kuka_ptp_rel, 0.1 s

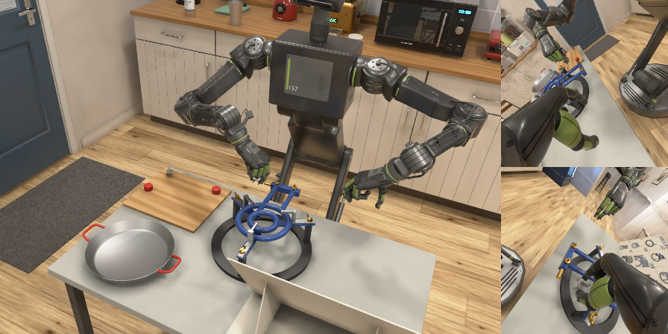R joints 50 32 -53 108 76 -77 -24, 413 -38 146, 0 0 -100, 10 99 0, 9, tips 15 30 124, 15 62 125, 6 45 62, -10 43 55, -22 42 51. L joints 64 72 -69 100 117 -74 -68, 396 299 165, -4 -1 -100, -1 100 -1, 66, tips 15 -6 124, 23 -87 125, 6 -87 125, -10 -40 66, -22 -39 60. Torso joints 417. Base. Camera 1490 394 967, -76 -33 -56, -41 91 3

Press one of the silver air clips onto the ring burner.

R: PTP_REL {A1 1.12, A2 -3.77, A3 -1.37, A4 -2.03, A5 -1.19, A6 -0.11, A7 0.77}
R: GRIP(0.0)
L: GRIP(66.4)
